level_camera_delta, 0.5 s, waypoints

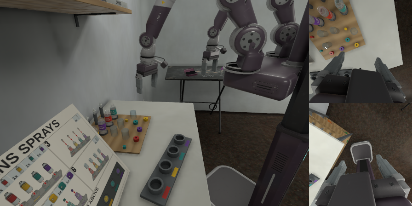R 335 266 975, 0 100 0, 80 0 60, 94. L -45 274 732, -7 100 6, 65 0 76, 94. Base. Camera 1284, -1 44 90, 100 3 0

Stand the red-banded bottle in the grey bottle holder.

R501500500500500500500 L358537465513437529455 B500500500
